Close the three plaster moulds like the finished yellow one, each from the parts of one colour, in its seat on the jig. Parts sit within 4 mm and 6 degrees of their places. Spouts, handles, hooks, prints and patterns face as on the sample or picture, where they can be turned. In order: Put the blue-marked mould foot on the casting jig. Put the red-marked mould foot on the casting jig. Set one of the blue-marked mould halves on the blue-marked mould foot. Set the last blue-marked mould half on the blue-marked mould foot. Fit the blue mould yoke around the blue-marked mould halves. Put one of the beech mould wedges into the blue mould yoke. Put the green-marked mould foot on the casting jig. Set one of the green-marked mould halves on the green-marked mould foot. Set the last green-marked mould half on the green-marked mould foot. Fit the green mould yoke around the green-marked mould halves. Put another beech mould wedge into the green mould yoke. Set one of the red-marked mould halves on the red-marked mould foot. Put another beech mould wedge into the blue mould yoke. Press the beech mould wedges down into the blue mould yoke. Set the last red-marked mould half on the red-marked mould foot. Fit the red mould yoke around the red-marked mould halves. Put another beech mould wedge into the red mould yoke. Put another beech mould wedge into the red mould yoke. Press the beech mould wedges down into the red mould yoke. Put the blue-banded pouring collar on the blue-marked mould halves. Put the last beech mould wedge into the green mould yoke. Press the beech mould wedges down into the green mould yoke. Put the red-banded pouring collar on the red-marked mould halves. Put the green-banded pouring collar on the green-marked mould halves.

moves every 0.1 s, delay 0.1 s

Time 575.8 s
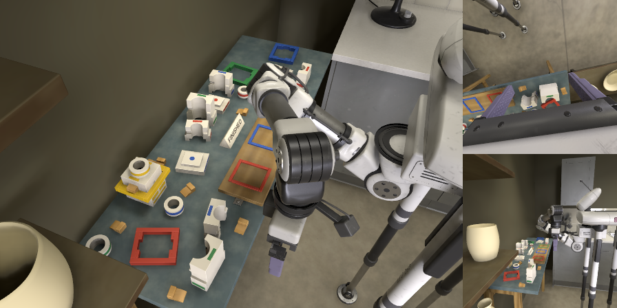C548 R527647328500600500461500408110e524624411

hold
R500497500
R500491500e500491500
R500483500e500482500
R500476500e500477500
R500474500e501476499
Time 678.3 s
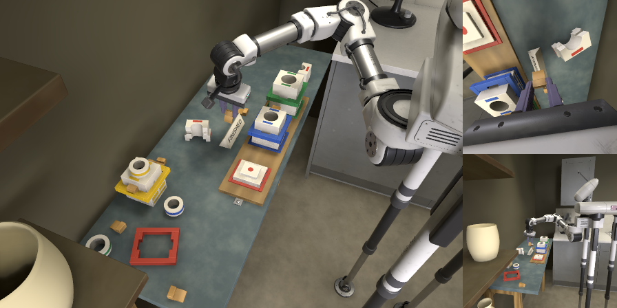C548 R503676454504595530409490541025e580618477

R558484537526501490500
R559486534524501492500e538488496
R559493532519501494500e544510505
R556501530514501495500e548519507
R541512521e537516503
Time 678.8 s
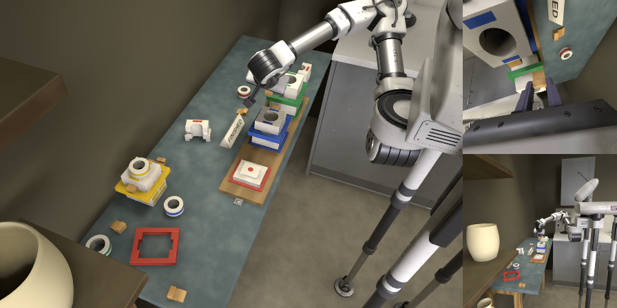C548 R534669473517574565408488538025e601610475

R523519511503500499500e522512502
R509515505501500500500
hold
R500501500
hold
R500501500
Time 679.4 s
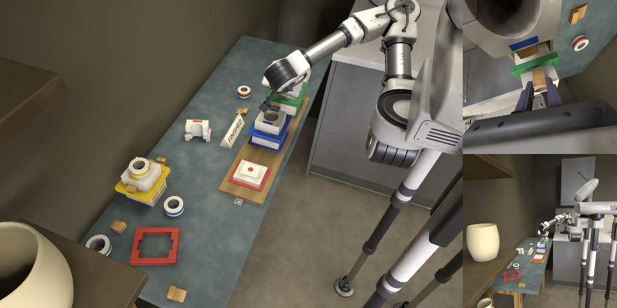C548 R543675478518570569408487538025e612616477

R502503503
R504505506
R504506505
R503505502500500499500
R501504500498500495500
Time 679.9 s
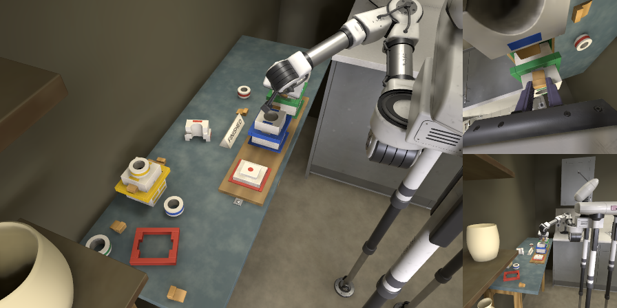C548 R545677480518570569408487538025e614617477

R499504500497500492500
R498505501497500492500
R498507502497500494500
R499510503
R500511502
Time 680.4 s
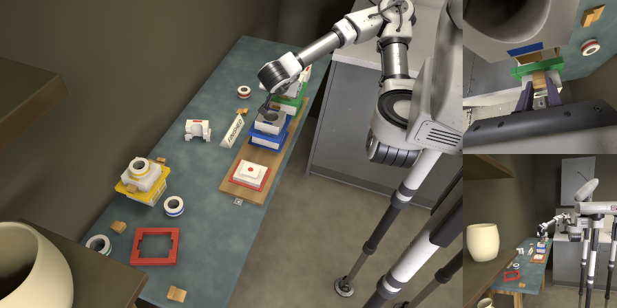C548 R544679480527570566407500538025e608616477

R500510502
hold
hold
hold
R500506502499500500515
hold
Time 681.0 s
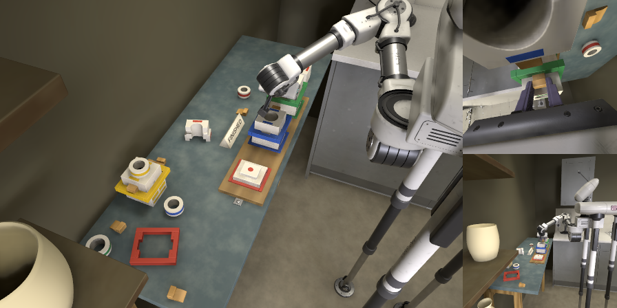C548 R544680480527570566407500538025e607617478

hold
hold
hold
hold
R501499500
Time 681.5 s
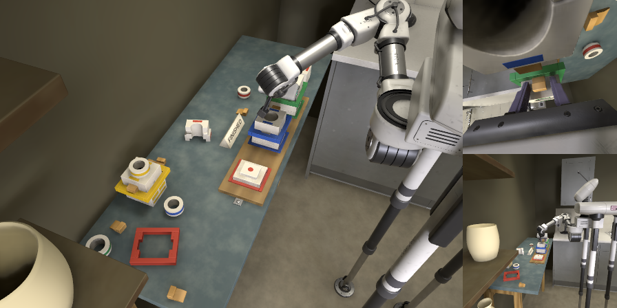C548 R544682480527570566408500538040e607617478

hold
hold
R499489499500500500540
R500477499500500501540
R504468507499504504540e519494495
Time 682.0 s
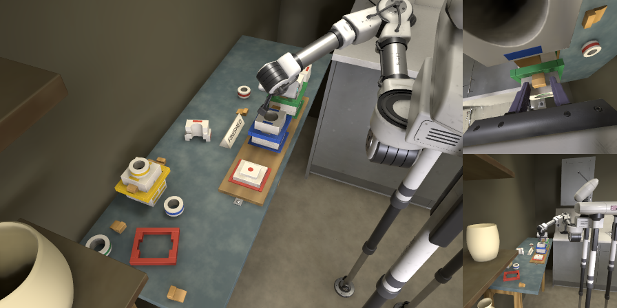C548 R544680480527571565408500538040e608617478

R509465518497510508540e531500495
R515474529494518515535e537503492
R519487536493525519500
R520496538492530520500e533504490
R519500537492532519500e526501490
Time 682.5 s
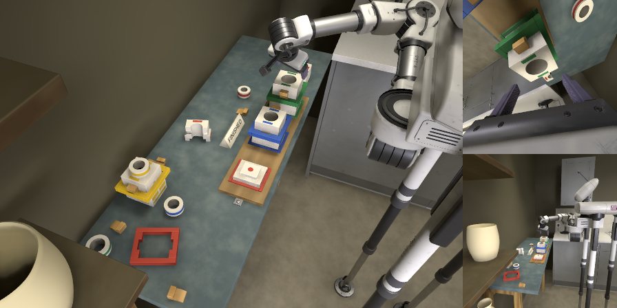C548 R551666493526583550426484565086e624617474

R519502537492533516500
R519504537491533514500
R519505537491534512500
R519507536491534510500
R519510535491535507500e495500502
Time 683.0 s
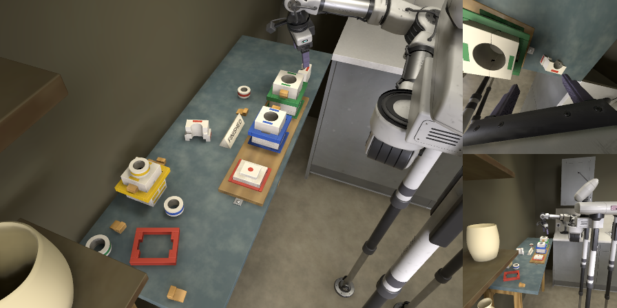C548 R562667514523596518485485598086e633622472

R518515535491534505500e490499504
R517525534493530503500e489512509
R516536530494523501500
R510536519496513500500
R503530507
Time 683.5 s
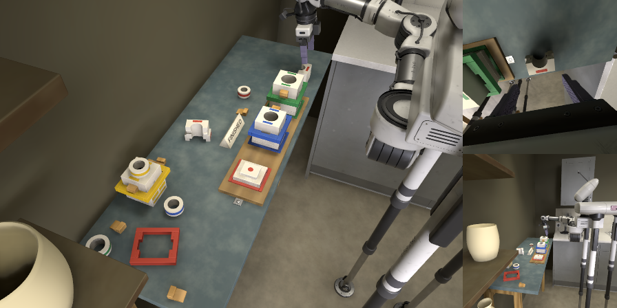C548 R571681531519598491539501592086e628627476

R500518501
hold
hold
hold
R500511498501500500500
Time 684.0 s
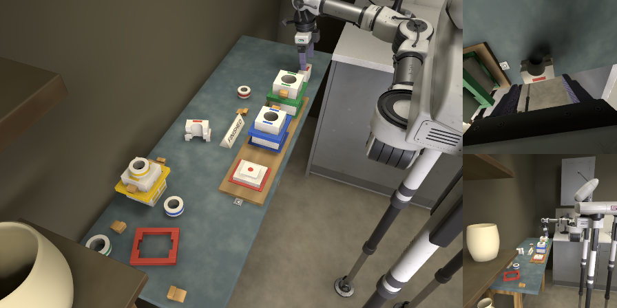C548 R571687532519598491540501592086e628632477

R500523497
R500527498
R499523500
R500514500
R500505500
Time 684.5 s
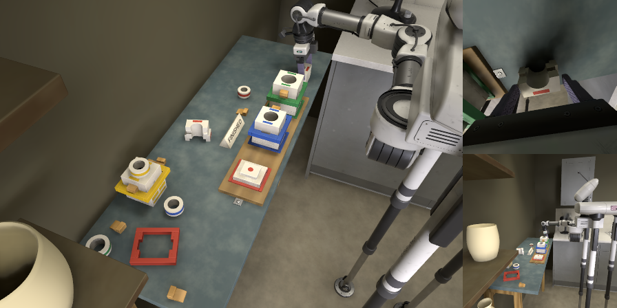C548 R571698531519598492540500592086e629636478

hold
hold
R500500500500500500460
R500499500500500500460
R500499500500500500460
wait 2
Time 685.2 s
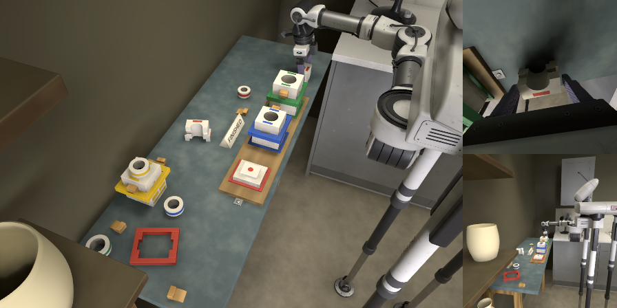C548 R571698531519598492540500592082e629637478

R500500500500500500460
R500500500500500500490
R500500500500500500490
R500500500500500500490
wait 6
R500489500
R500475500
R500458499500501500500
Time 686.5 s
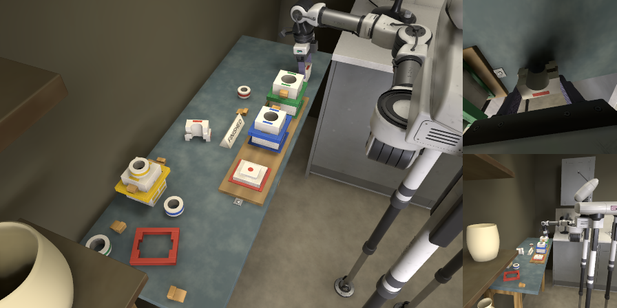C548 R571695531519598492540500592070e629636478

R499446497500503500500
R495440491501506500500
R491441482501509500500
R485449469501513500500
R480460458501517501500
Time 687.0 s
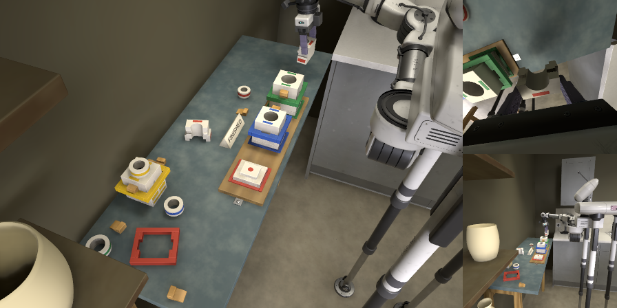C548 R568666525517598491550499587070e628622475

R475475449501520501500e505487492
R473488444500522501500e506497496
R472497442500523501500e504500499
R472503441500523500500e501499499
R471505440499522500500e497499501
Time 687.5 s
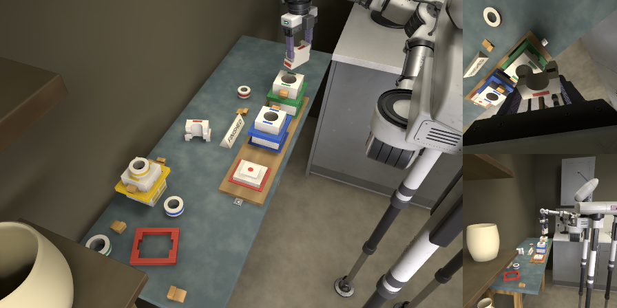C548 R554656496512599488579497561070e630615471

R471506440499522501500e494501503
R471506441499522501500e490502505
R471506441499522500500e485503507
R471505441499522500500e480502508
R471505441499522500500e476503509
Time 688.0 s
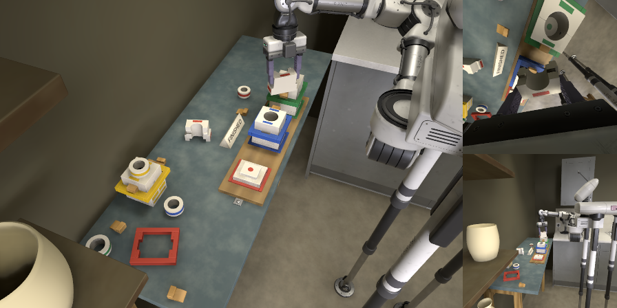C548 R539659464507599485597497524070e625615473

R471505441498523500500e470508512
R471506440497523500500e463511513
R471506440497522499500e459506510
R471507441498521499500e453506508
R471511442498519499500e452500504
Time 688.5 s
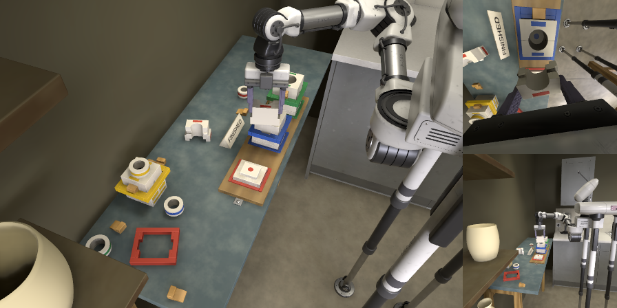C548 R525662436502598481599496487070e608617478

R472517444497516500500e453491496
R476528450498511500500e457491494
R481538459499507500500e460498495
R488539475
R495533490
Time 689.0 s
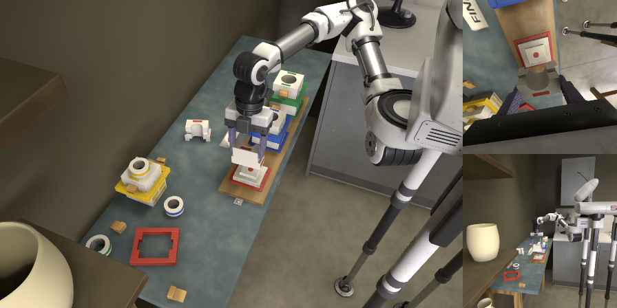C548 R512674408498598480592494462070e584615476

R499519498
hold
hold
hold
R502505504
R504509507
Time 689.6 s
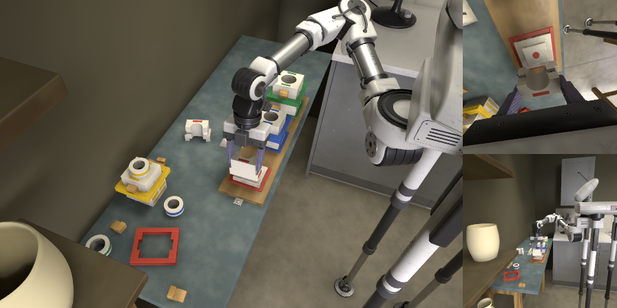C548 R511683405497598479592494461070e580617477

R504509505
R503508501
R503507499501500501500
R503506499501500503500
R502505501501500504500
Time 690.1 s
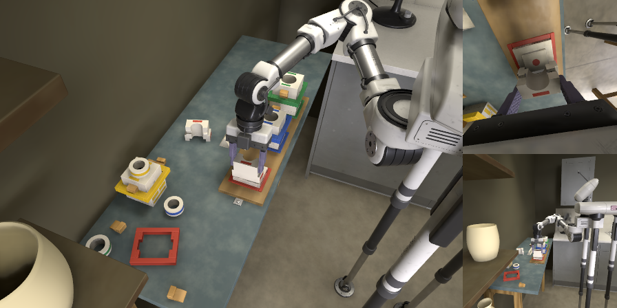C548 R512688407497598479592495461070e582618478

R501505501501500503500
R500503502501500502500
R501502502
hold
hold
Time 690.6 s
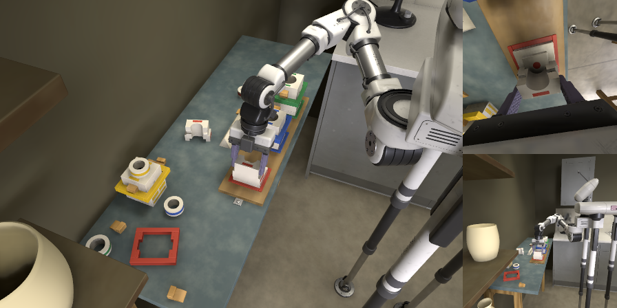C548 R513690408492598481592500461070e584618478

hold
R500502500500500500516
hold
hold
hold
hold
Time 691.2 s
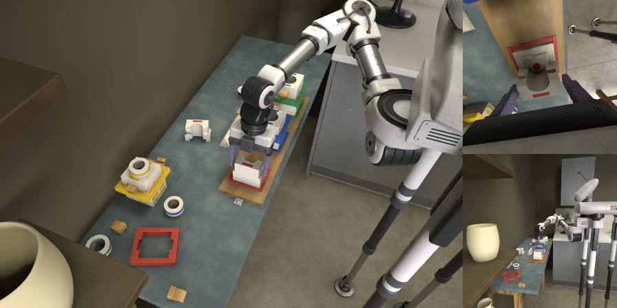C548 R513691408492598481592500461086e584618478

R500499500
hold
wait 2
R500491500
R500482500
R500479500
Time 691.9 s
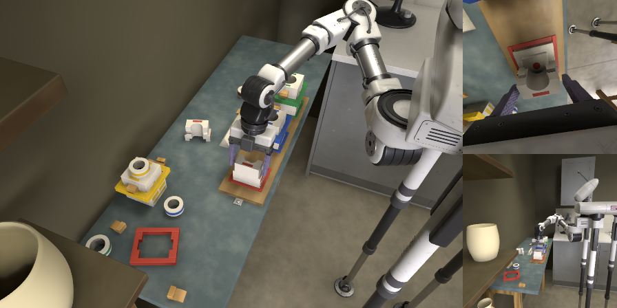C548 R513690408492598481592500461086e585618478

R500481500
R500488500
hold
hold
hold
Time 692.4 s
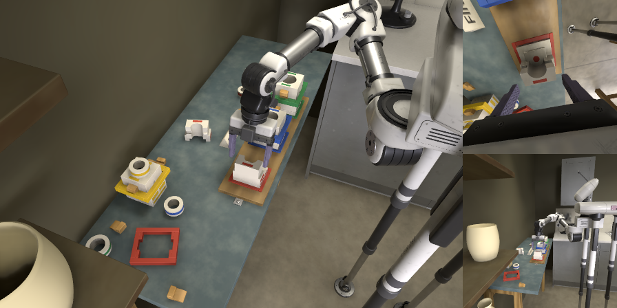C548 R513681408492598481592500461086e586615477

R495497491500499501460e489500498
R489495480501497502460e477496494
R482499466504490506460e459501492
R476503456507481510461e445507488
R474506452510474514500e438514485
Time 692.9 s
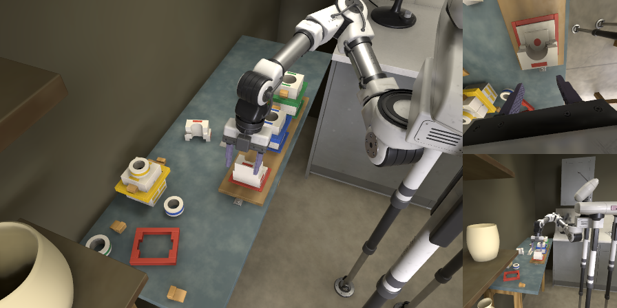C548 R507680397488598484596507472057e577615475

R474508454513470516500e440511478
R475508455515468516500e441511472
R474508456516468515500e443511467
R474508456518469515500e444513461
R474508456520469514500e450503454
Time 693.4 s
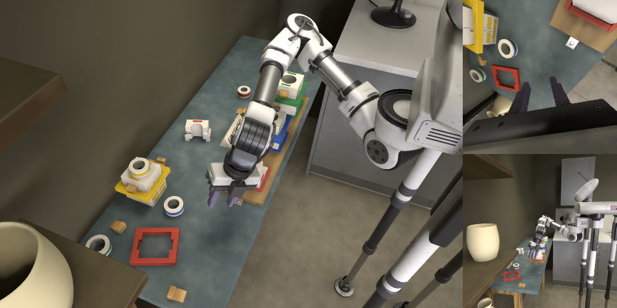C548 R493684372467594497589532533040e544621461

R474508455521470513500e454505450
R474507456523471512500e459504446
R475509457524472510500e466497442
R474509456525473510500e470503443
R473511453524476509500e473510439
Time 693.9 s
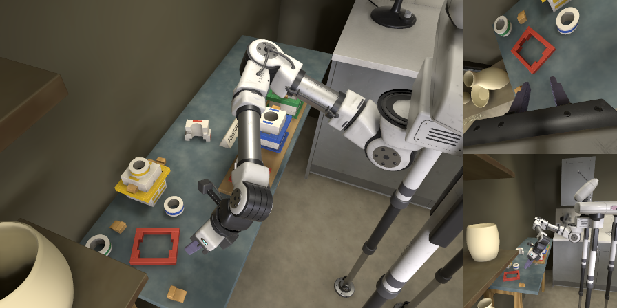C548 R479689347445583510548521585040e520622433

R474515453521480507500
R479517463514488504500
R487516475506495502500
R493511489
R497504498500500500500
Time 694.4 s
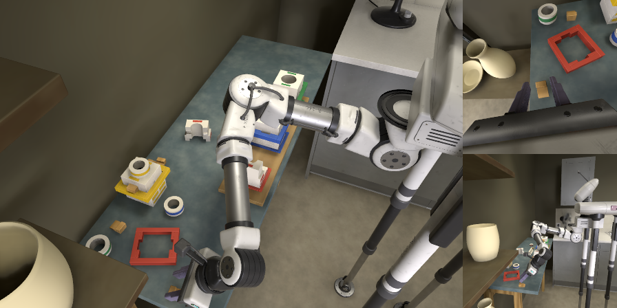C548 R469697327435574516524500597040e510628405

hold
hold
R500510501
R500519502
R500522501
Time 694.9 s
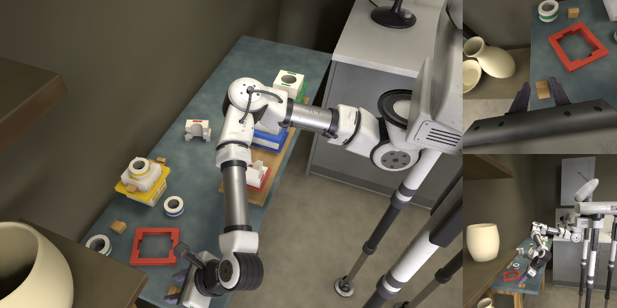C548 R469700327435574516524500597040e510629404

R500519500
R500511500
hold
hold
R500501500500500500460
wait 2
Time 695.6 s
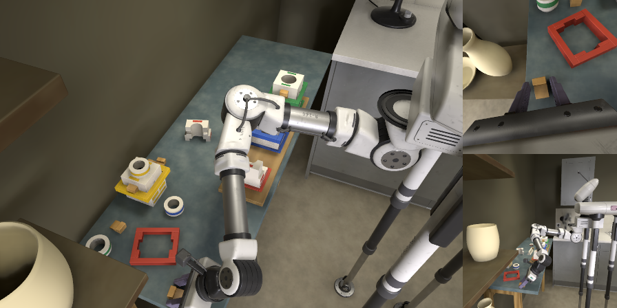C548 R468706328435574516524500597040e509633403

hold
hold
hold
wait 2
R500489500
R500476501
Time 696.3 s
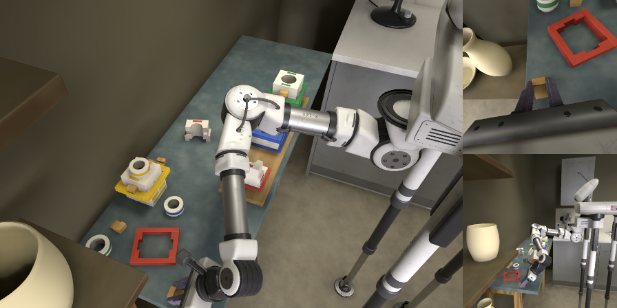C548 R468706328435574516524500597025e509633403

R500461503499501500500
R502452507499502499500
R506450520498504498500
R510456533496507497500e513484537
R513468546494510495500e513499547
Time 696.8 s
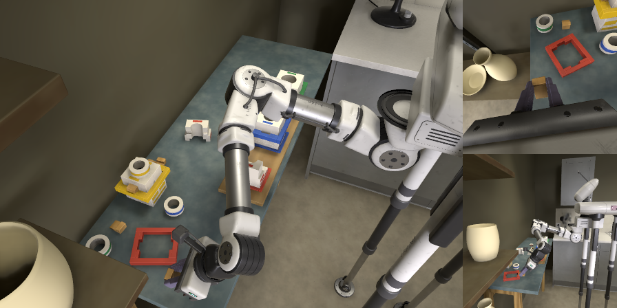C548 R470685332437576517527502596025e512623410

R516482555493513494500e516504552
R518494560492517493500e520505552
R519502560492520492500e524504550
R520506560492522491500e528501547
R520507561493523491500
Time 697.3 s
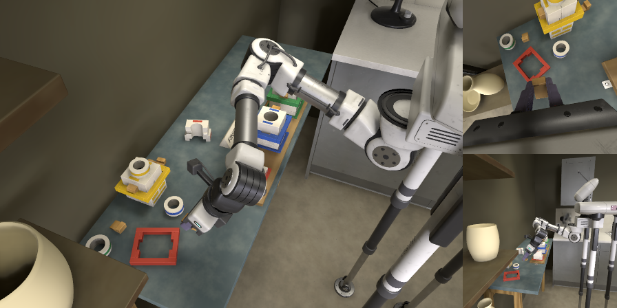C548 R479676361451585520552510585025e522623438

R520507561494524492500
R520507560495524492500
R520507560496524492500
R520506561497524493500
R520506560498524493500
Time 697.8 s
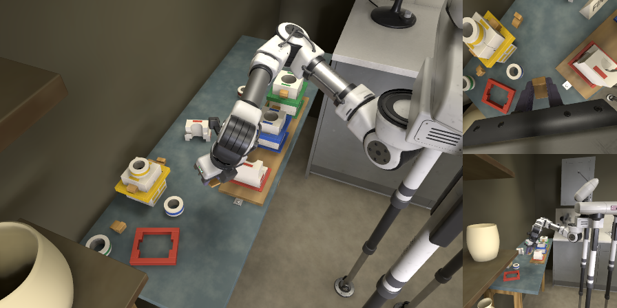C548 R489680394474593527584508553025e540626461

R520506560499524493500e540497524
R519505560501524494500
R519505560502524494500
R520505559503524494500
R520505559504524494500e533483506
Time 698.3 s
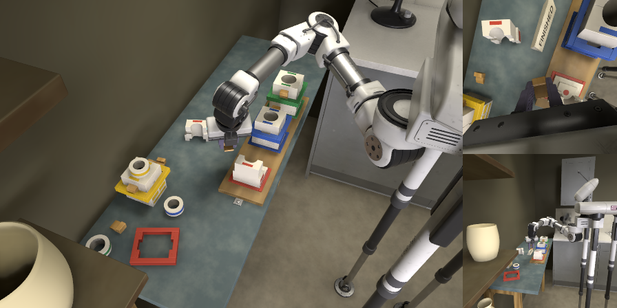C548 R500683427499595532599498510025e562626474

R520504560506524494500e529479502
R520503560507523495500
R519504559508523496500
R519504560509523496500
R519504559510522495500
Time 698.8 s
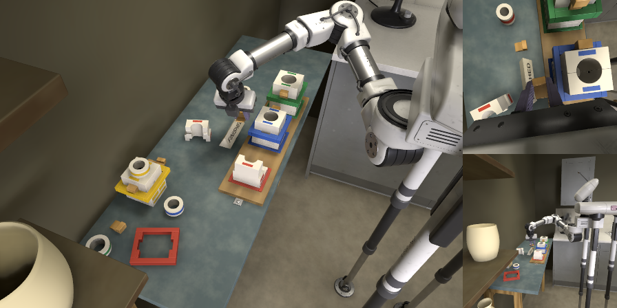C548 R511685459524590536593490465025e578620477

R519503559511521495500
R519503559512520496500
R519504560512518497500e506505503
R518506559511514497500
R517510558509511498500
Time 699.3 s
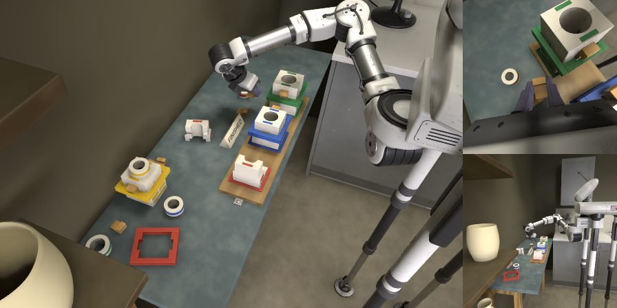C548 R521687489544581539574493433025e582619478

R516516556506507499500
R514522551504504499500
R509526535
R504526518502500500500
R500522507
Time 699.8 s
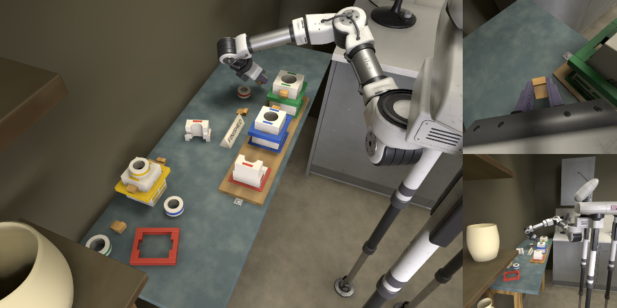C548 R530696519554574540561499421025e584626481

R499518501
R499515499
R499511499
hold
hold
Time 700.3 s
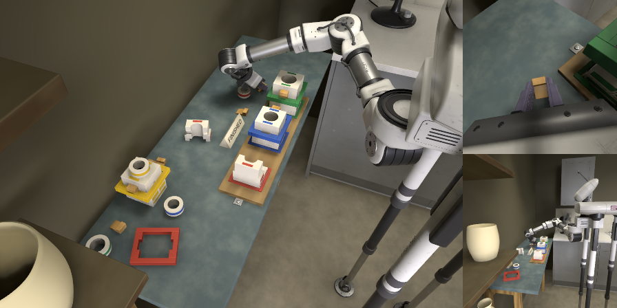C548 R530706521553574541561500421025e583631482

hold
R500500500499500500515
hold
R500500500500500500500
hold
hold
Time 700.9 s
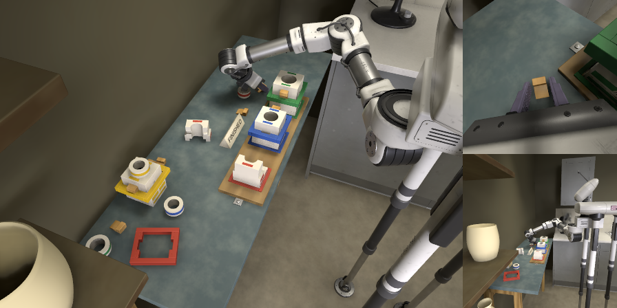C548 R530706521553574541561500421036e583632482

hold
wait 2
R498489498
R496479497498498500500
R496478497490490501500
R497484498481481501500
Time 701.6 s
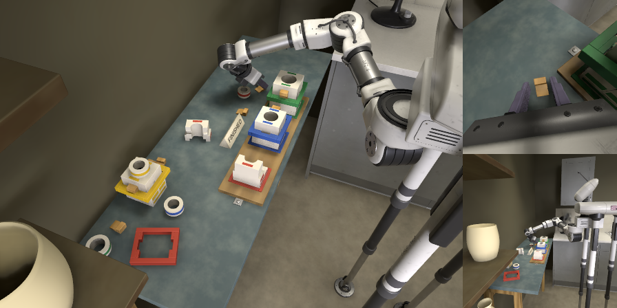C548 R529700520552575540564498423040e583629481

R498489499476475502500
R498493499475472504500
R499495499476470505500
R499496500478468506500
R499496500480468507500
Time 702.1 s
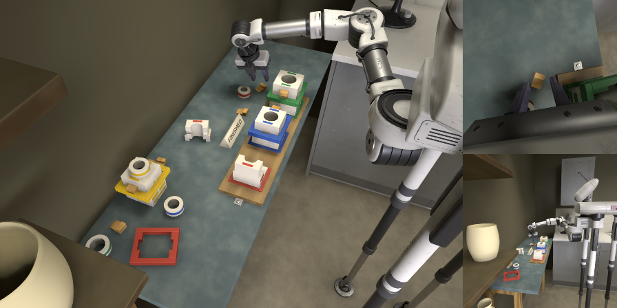C548 R528695519530592524593478470040e595626482

R500496500482467509500
R500496500484466510500
R500496501485466511500e523518501
R500496501487466513500e522522501
R501496501489466515500e522523500
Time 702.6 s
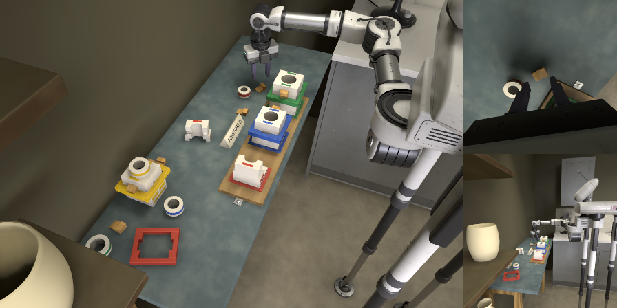C548 R528693520503600503593496536040e608633483

R501496501491466516500
R501496501493466517500
R501497501495466519500
R501497501497467520500
R502497501499468522500
